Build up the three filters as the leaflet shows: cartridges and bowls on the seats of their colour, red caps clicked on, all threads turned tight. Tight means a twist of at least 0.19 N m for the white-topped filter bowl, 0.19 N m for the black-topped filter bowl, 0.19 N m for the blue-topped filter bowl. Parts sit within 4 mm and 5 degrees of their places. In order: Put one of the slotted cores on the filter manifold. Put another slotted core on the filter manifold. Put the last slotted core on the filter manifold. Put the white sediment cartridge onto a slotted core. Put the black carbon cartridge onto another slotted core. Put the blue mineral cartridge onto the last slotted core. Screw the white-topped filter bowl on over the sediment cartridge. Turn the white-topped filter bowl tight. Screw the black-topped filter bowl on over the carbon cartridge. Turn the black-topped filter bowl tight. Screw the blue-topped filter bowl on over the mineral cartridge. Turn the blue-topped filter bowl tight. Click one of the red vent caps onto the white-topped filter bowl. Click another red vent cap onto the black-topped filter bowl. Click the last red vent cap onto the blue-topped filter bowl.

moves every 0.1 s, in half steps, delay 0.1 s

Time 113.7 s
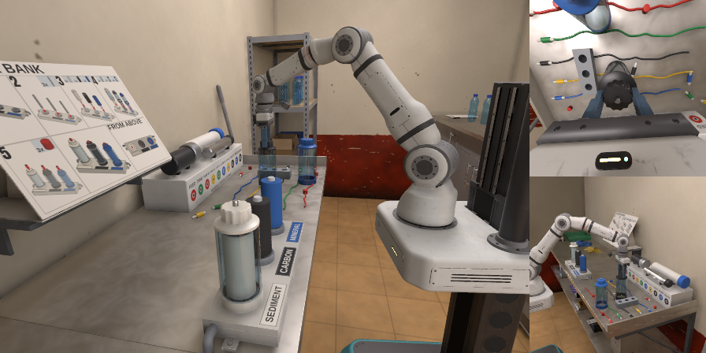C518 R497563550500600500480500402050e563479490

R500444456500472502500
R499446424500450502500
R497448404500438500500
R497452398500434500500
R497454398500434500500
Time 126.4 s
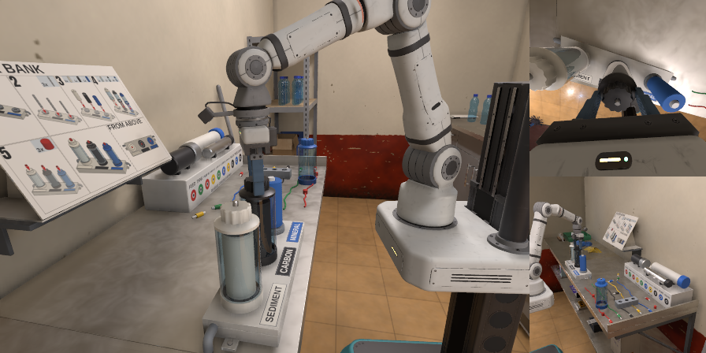C518 R492554397500600500483500599063e573466432

R500500500500500500460
R500502500500500500460
R500502502500500500490
R500502502500508500490
R500502502500546500490
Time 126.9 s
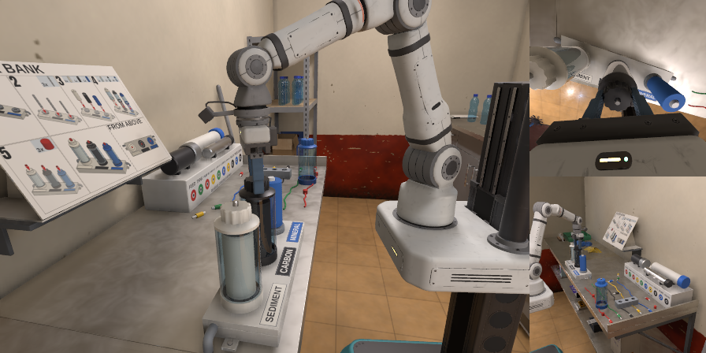C518 R492554397500600500483500598049e573466432

R500502502502588500500
R500502500502610500500
R500502502502614500500
R500502500504612498500
R500502500504612498500
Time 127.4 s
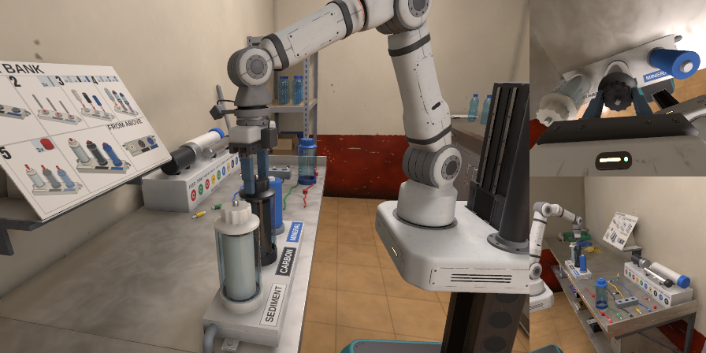C518 R492554397500600499554501584049e573466432

R500502500504612498500
R500502500504614496500
R500502500504614496500
R500502500504612496500
R500502500504612494500
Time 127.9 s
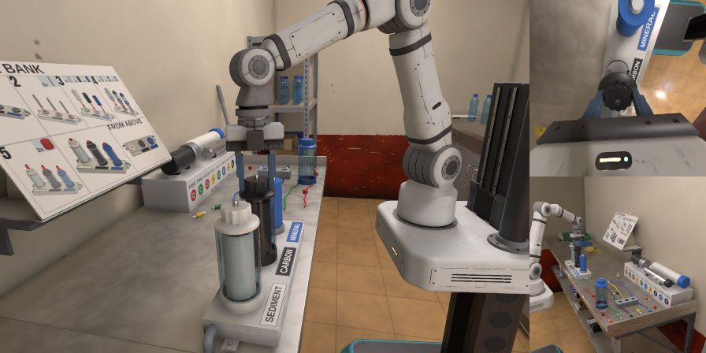C518 R492554397498600498600502496049e574466433

R500502500504612494500
R500502500502612494500
R500502500502612494500
R500502500500614494500
R500502500500614496500
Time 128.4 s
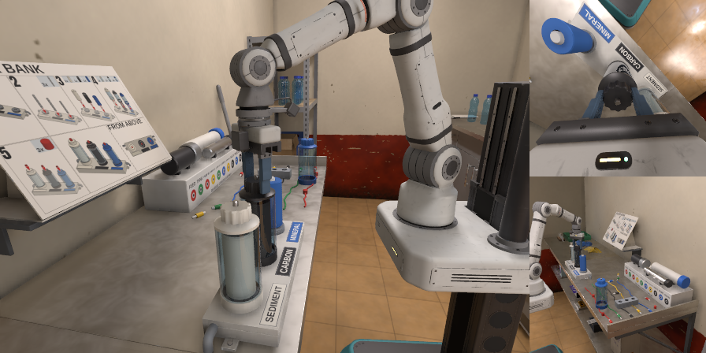C518 R492554397498600500549501413049e574466432

R498502500500612496500
R498502500500612496500
R498502500500612498500
R498502502500612498500
R498502502502614498500
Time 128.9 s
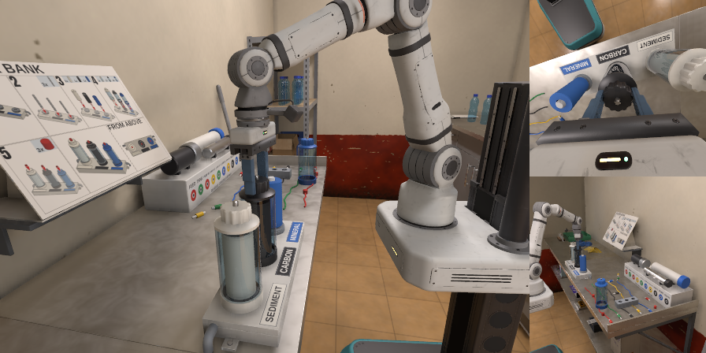C518 R492554397500600500450500414049e573466432

R498502502502614498500
R498502502502612498500
R500502502502612498500
R500502502504612498500
R500502502504612496500
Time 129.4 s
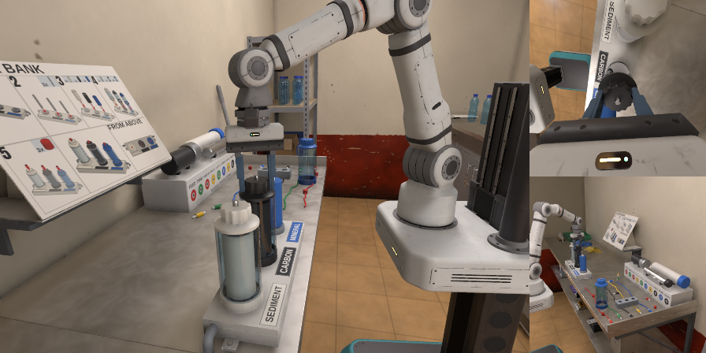C518 R492554397499600499400499499049e573466432

R500502502504612496500
R500502502504606496500
R500502502502568496500
hold
R500502502502504496500
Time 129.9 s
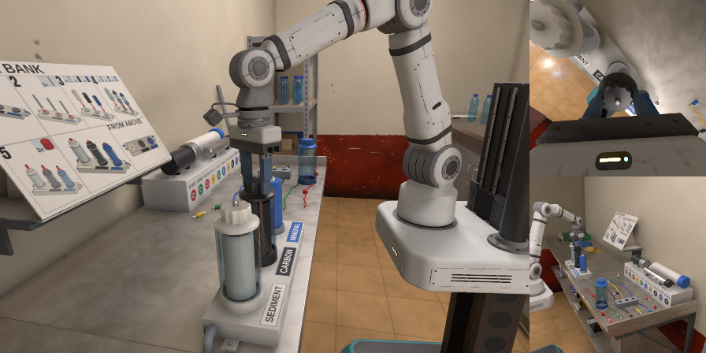C518 R492554397498600499438499578049e574466432

hold
hold
R500502502502498496514
hold
hold
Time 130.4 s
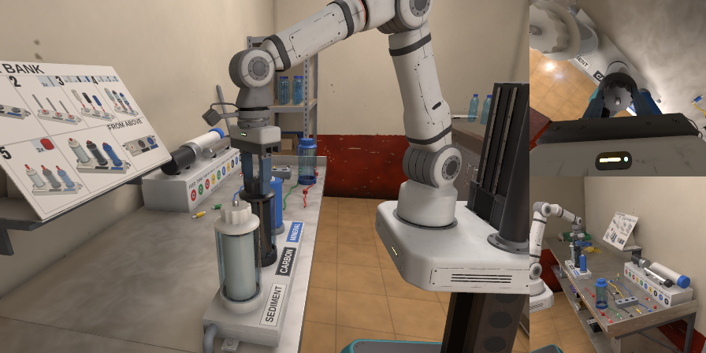C518 R492554397498600499439499579049e574466432

hold
hold
hold
R500498500500492500500
R500498500498454500500
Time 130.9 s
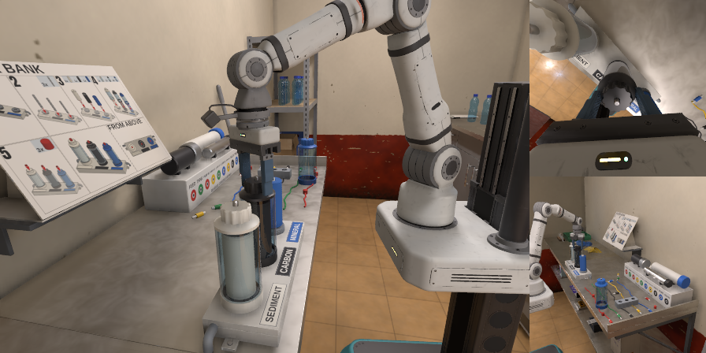C518 R492555397500600500439500579063e573466432

R502498500498414500500
R502500500498392500500
R500500500498388500500
R500500500498388500500
R500500500498394500500
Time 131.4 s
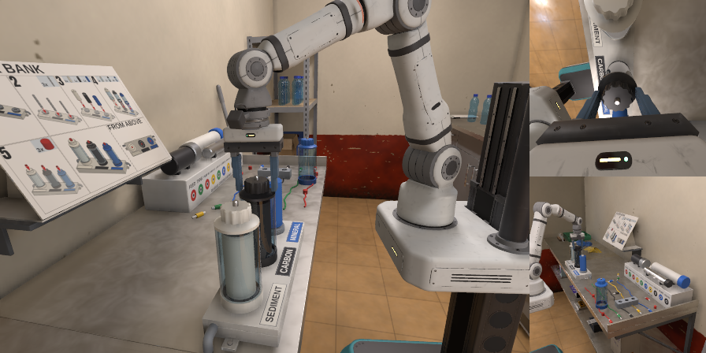C518 R492555397500600500400500508063e573466432

R500500500500432500500
hold
hold
R500500500500500500460
R500500500500500500460
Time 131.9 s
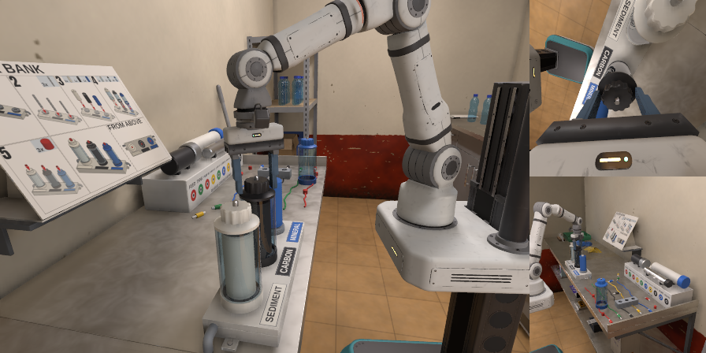C518 R492555397500600500405500468063e573466432

R500500500500500500460
R502498500500500500460
R502500500500500498460
R500502500500500496490
R500502500500508496490
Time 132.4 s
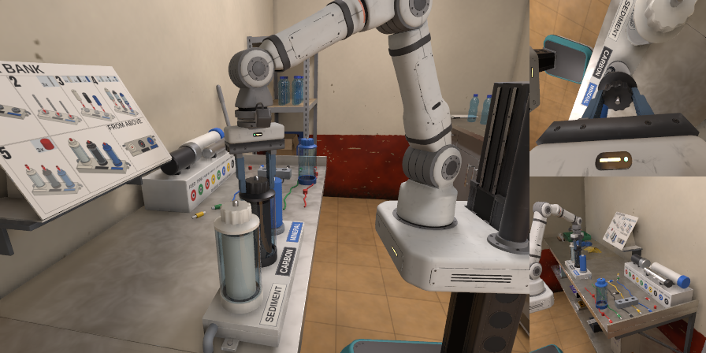C518 R492554397499600500405499468050e573466432

R500502500500540496490
R500502500502574496500
R500502500502592496500
R500502500502596496500
R500502500502596496500
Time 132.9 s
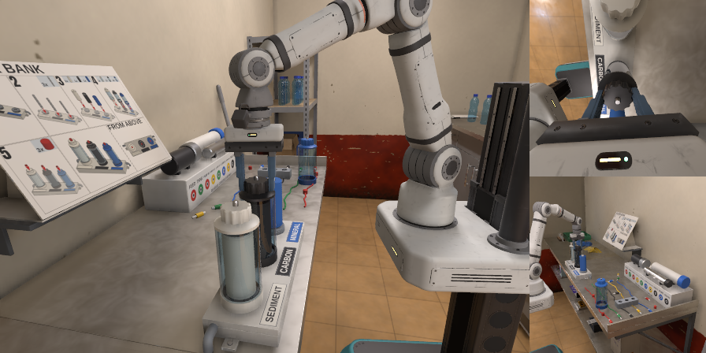C518 R492554397499600500402499521050e573466432

R500502500502590496500
R498502500502558496500
hold
hold
R498502500498506498500
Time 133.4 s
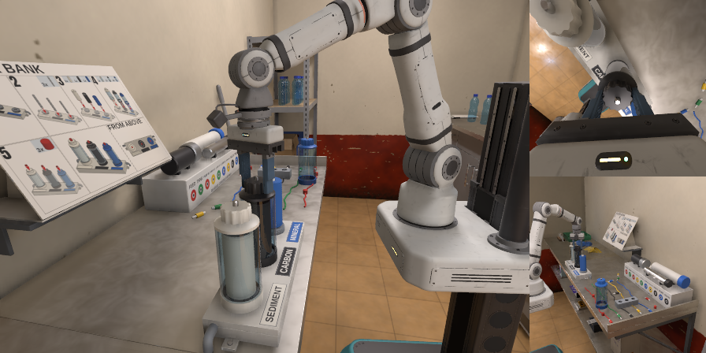C518 R492555397499600501423499564050e573466432

R498502500498506498500
R498502500498506498523
hold
hold
R500500500500502498500
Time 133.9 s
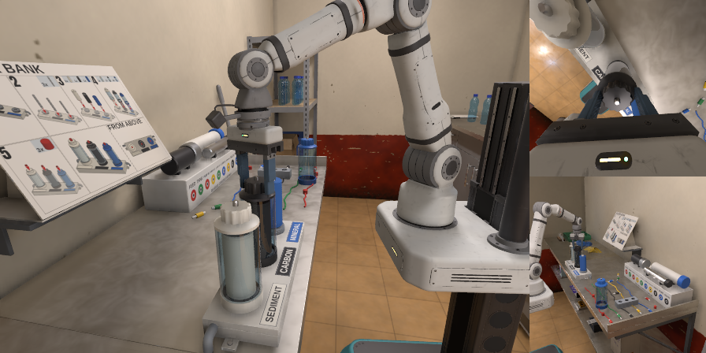C518 R492555397500600500425500566064e573466432

hold
hold
hold
hold
R500478500
R500456502
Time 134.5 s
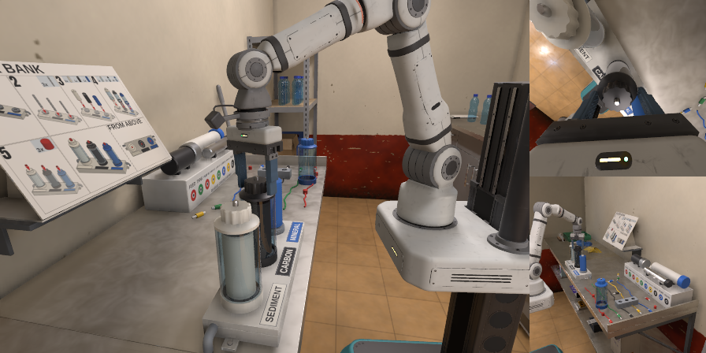C518 R492555397500600500425500566072e573466432

R508442522500494500500
R514446548500488500500
R523468578500482500500
R529492596500476500500
R531504604500474500500
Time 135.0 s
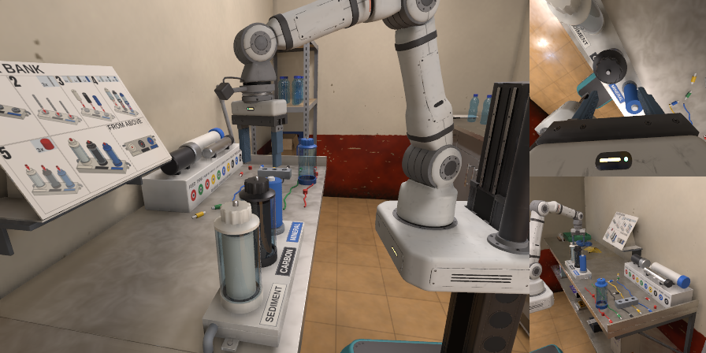C518 R496543409500600500419500558072e580463437

R531504604498474500500
R531504604500474500500
R531504604500474500500
R531504604500474500500
R531504606500474500500
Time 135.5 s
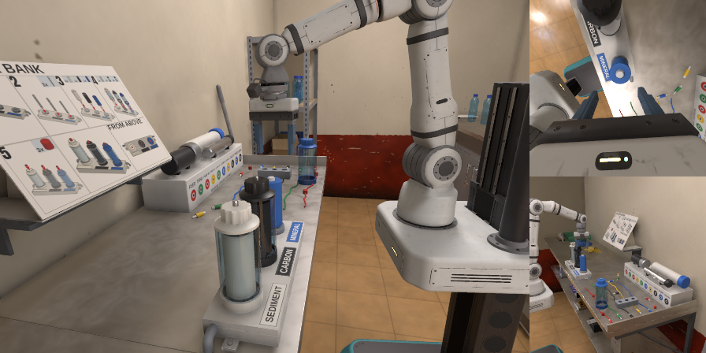C518 R504544437500600499407500537072e592459446

R531506606502474500500
R531506604502474500500
R531504604500472500500
R529504604500472500500
R529504606500474500500
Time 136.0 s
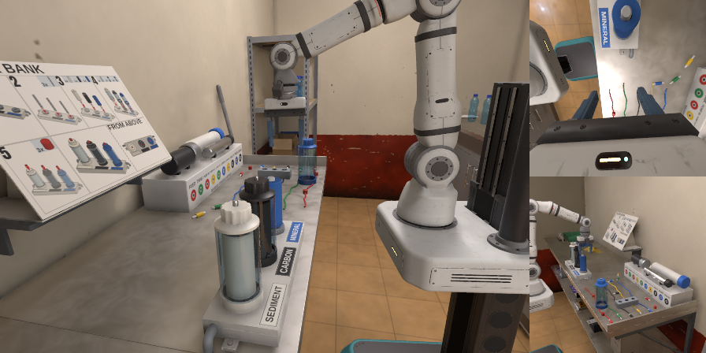C518 R512546465500600499401500513072e599458450

R529504604502474500500
R531504606502474500500
R531504606500474500500
R529504606500474500500
R527506606502474500500
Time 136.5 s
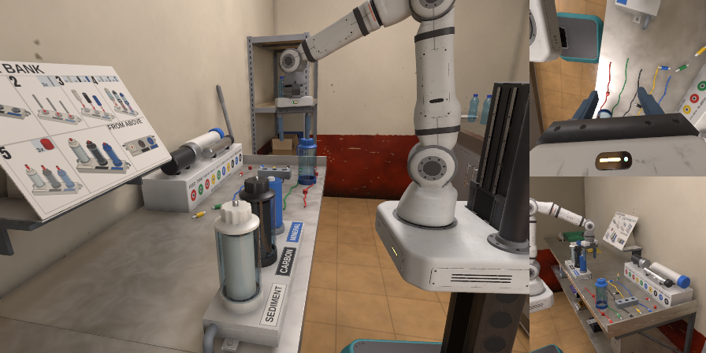C518 R521547493500600499401500489072e600458453

R529506606502474502500
R529504606502474502500
R529504606500474500500
R527504606500474500500
R529506608502474500500
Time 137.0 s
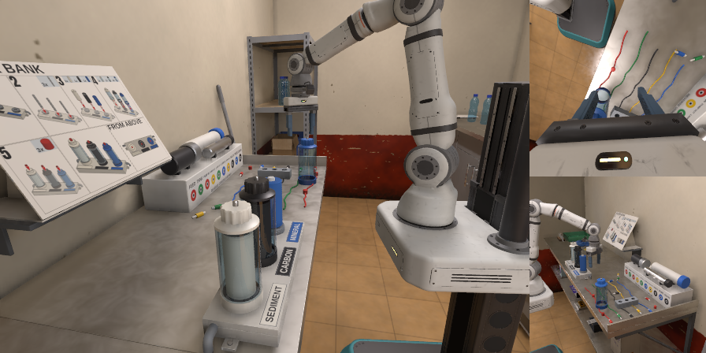C518 R529548521500600499406499465072e595460461

R529504606502474500500
R527504600502476500500
R523504590502478500500
R518504568502482500500
R512502544500488500500
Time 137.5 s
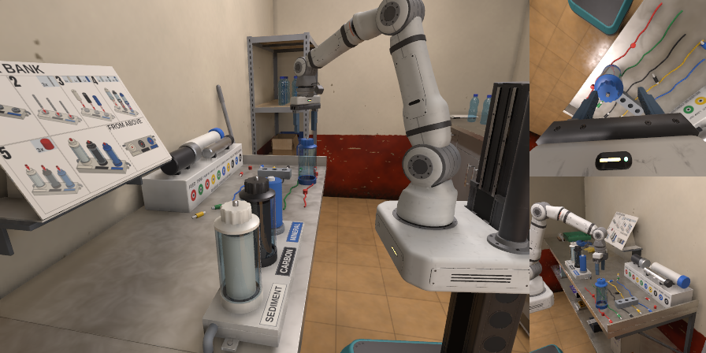C518 R536549547500600500416500446072e590463474

R506500522
hold
R500500500502500500500
hold
hold
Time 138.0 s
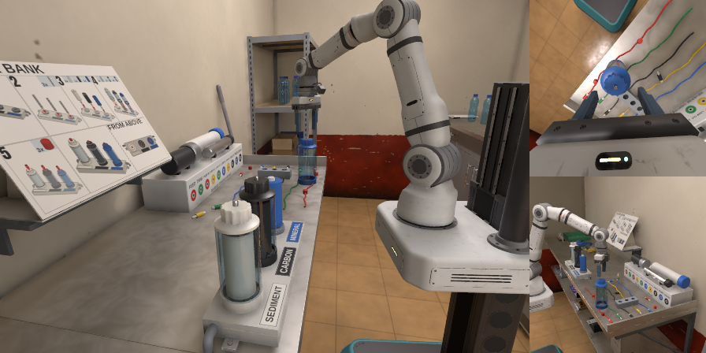C518 R538550551500600500418500443072e589464478

hold
R502516500
R502536502
R504550504
R504554504
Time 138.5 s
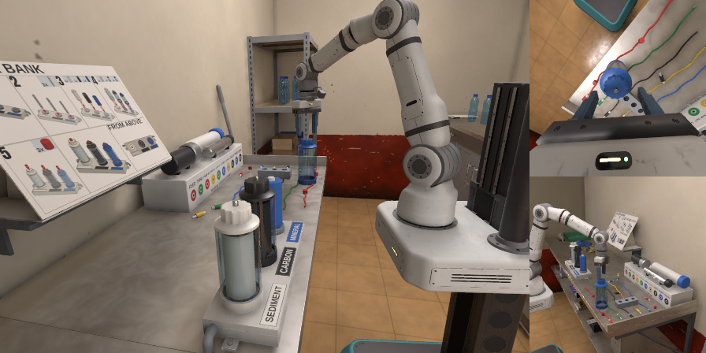C518 R538553551500600500418500443072e588465479

R502546502
R500532502
R500514500
hold
hold
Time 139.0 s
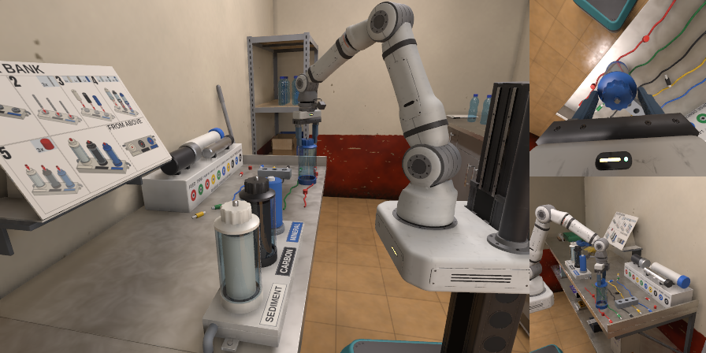C518 R538563552500600500418500443072e587466482

R500500500500500500460
R500500500500500500460
R500500500500500500460
R500500500500500500460
R500500500500500500460
R500500500500500500460
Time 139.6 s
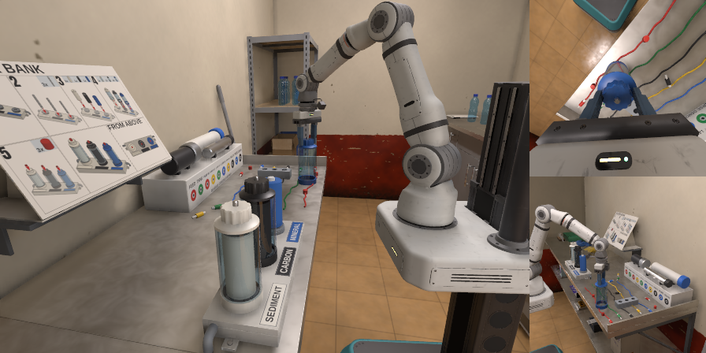C518 R539563552500600500418500443051e587466482

R500500500500500500490
R500500500500500500490
R500500500500500500490
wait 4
R500478498500498500500
R496458490500490500500
R488446462500464500500
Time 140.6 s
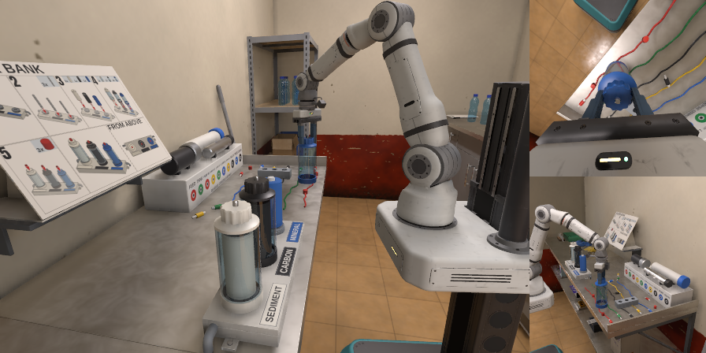C518 R538561551500600500419500441050e587466481

R480446430500436500500
R473448412500418502500
R473452406500412502500
R473454406498410500500
R471454406498410500500
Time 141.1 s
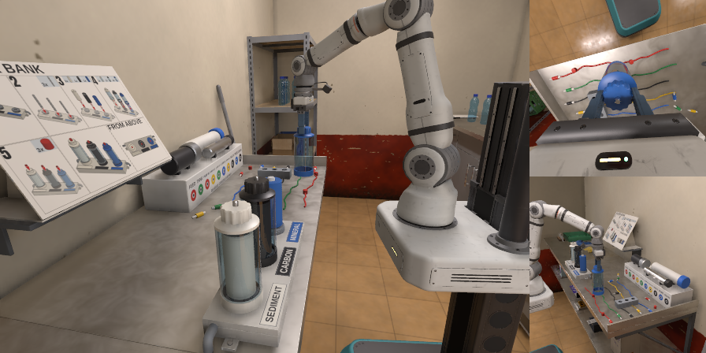C518 R532547531500600501471501404050e592461468

R469454406498410502500
R471454406498412502500
R473454406498412500500
R471454408500410502500
R469454408500410502500
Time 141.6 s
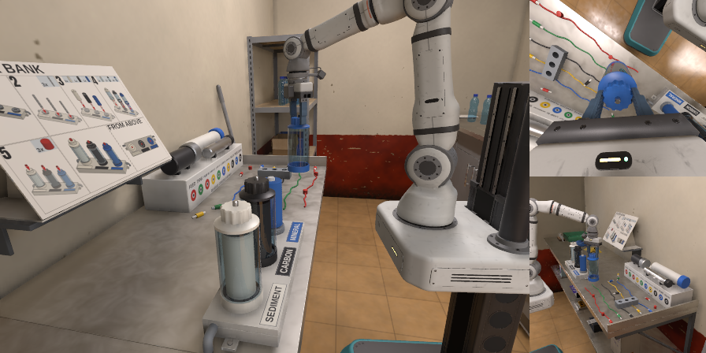C518 R524536506501600500551500414050e599459456

R471454406498410502500
R471454406498410500500
R471454406498412500500
R469454406498412502500
R469456406498410502500
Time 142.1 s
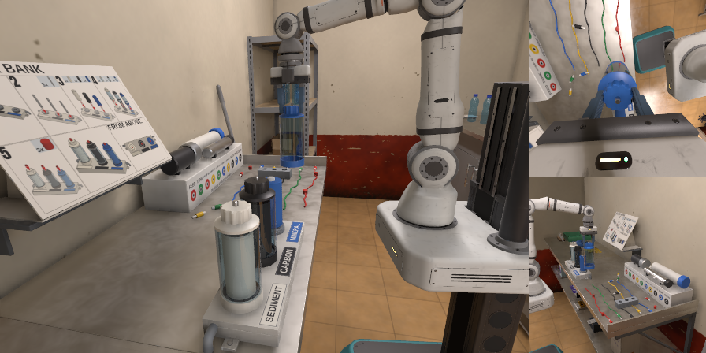C518 R517524481500600501598500479050e604458451

R469458406498410500500
R469464406498410500500
R469470406498410500500
R471476406498410502500
R469482404496410502500
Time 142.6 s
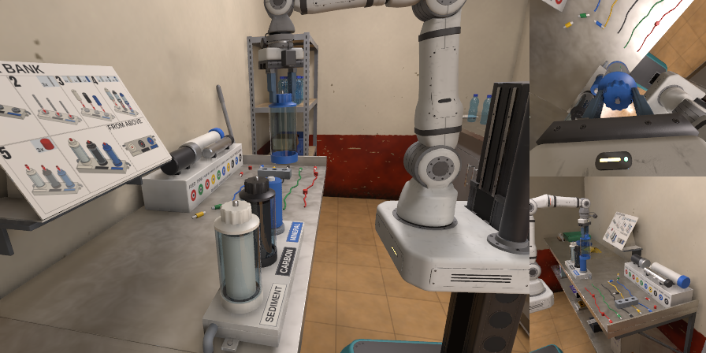C518 R509514456500600501581499558050e602458449

R469490406496412500500
R469500412498416500500
R473510420498424500500
R482512438498444500500
R488510460498464500500
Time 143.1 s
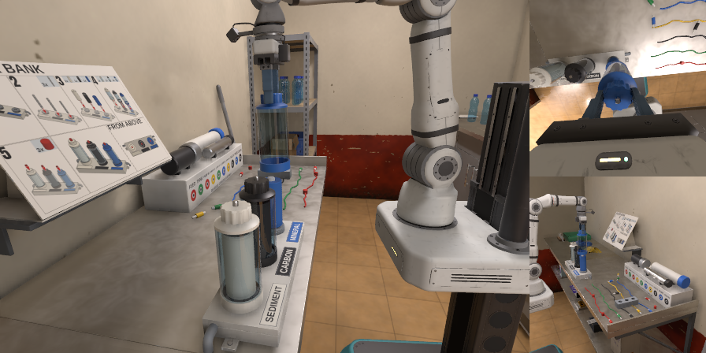C518 R501514433501600500519500598050e594459446

R494504482500482502500
R498500494500494502500
hold
hold
hold
R496506506
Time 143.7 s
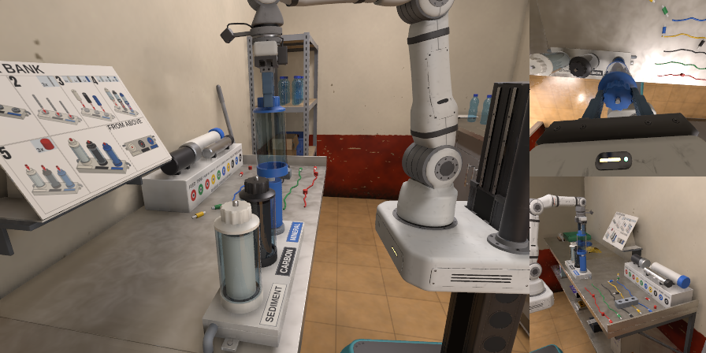C518 R500515429500600500507500600050e592459445

R492516510
R494526508
R498534502
R502550500
R500564500
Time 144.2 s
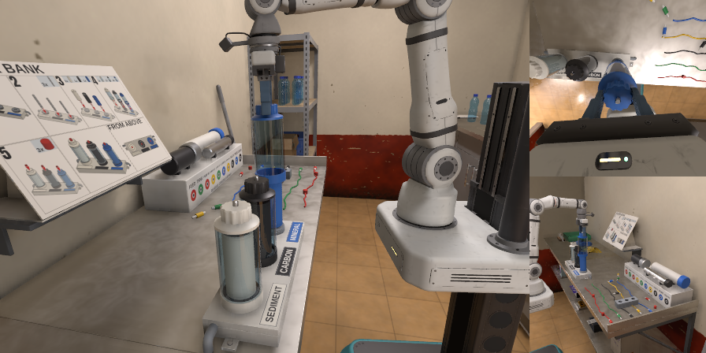C518 R499519431500600500507500600050e591459445

R500578500
R500584500
R502582500
R502576500
R502560500
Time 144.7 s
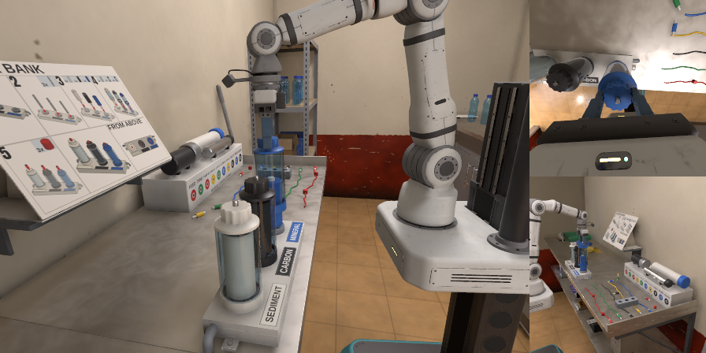C518 R499541431500600500507500600050e588460445

R500544500
R500532500
R500524500
R502512500
hold
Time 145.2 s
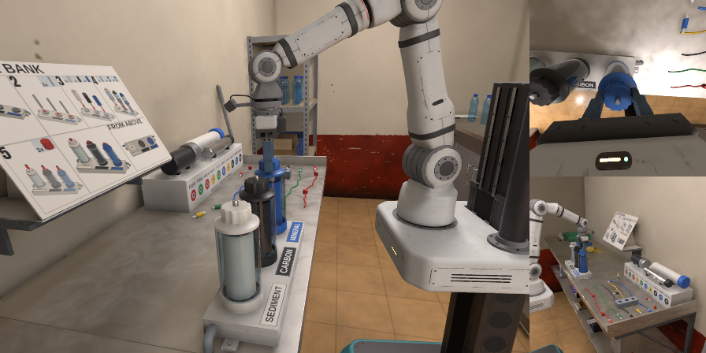C518 R499553430500600500507500600049e585461444

hold
R498504506502546500500
R498504506502592498500
R498504504502612498500
R498504504504614498500
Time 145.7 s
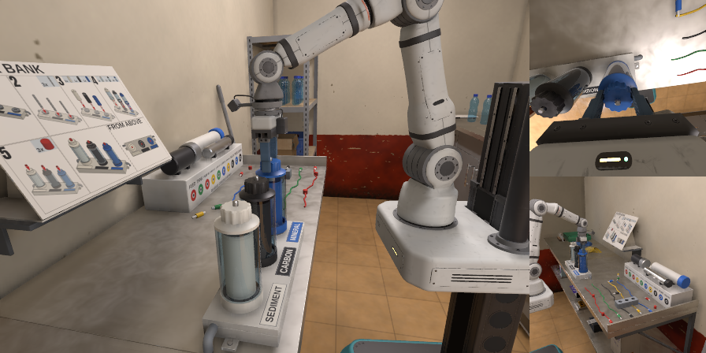C518 R499553430500600499529501596049e585461444

R498504504504614498500
R498504502504614496500
R496504502504614496500
R496504502504614496500
R496504502504614494500
